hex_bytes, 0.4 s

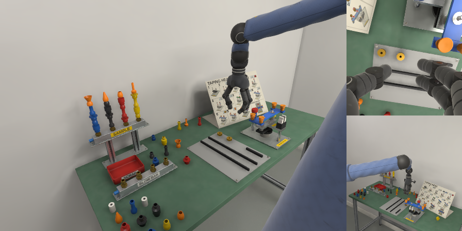R 290 445 953, 0 100 1, 68 1 -73, 41, tips 0 -33 176, 15 31 178, -15 31 178. Base. Camera 1495, -3 44 90, 100 7 0

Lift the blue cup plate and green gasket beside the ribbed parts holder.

AF8A337877FC7F888FBA9800800800800800800800800800800800800
